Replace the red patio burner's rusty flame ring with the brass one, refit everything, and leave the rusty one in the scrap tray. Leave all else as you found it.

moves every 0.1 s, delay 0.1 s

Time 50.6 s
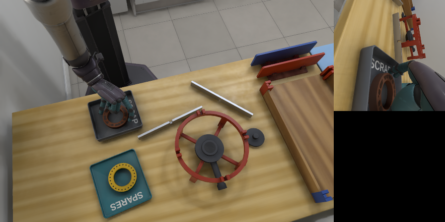C565 R458699337494584446598494479096t515491624i524605625m506605626r490541558l478540552e445571349

R502467490501502499500
R504466478502504499500r500500502l500500504
R508473462503507500500r500500502l500501503
R511481449503509500500i499500500r500500502l500500502
R513489441504511500500r500500502l501500501
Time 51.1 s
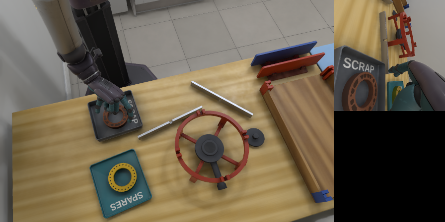C565 R460686328491586449596494474096t516488623i524606624m506606625r490541563l478539559e448554357

R513493439504512499500r500500502
R512496439504512499500r500500502
R513497439503511499500
R513499439503511500500
R513500441503511500500
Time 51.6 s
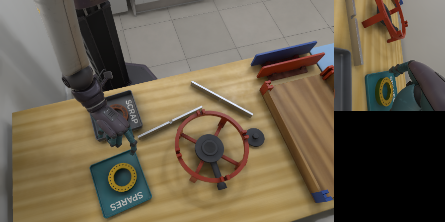C565 R465684302484589457590496457096t516488623i523606624m506606625r490541566l479539559e450554357

R510502450503509500500
R507504463502507500500
R503503479501504500500
hold
hold
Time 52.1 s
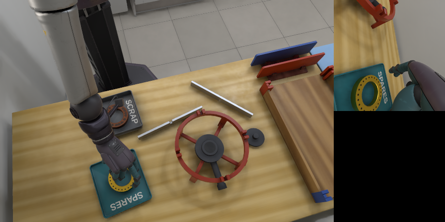C565 R469686284479590463585498447096t516488623i523606624m506606625r490541566l479539559e450559354

hold
hold
hold
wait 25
R500510501
R499520501
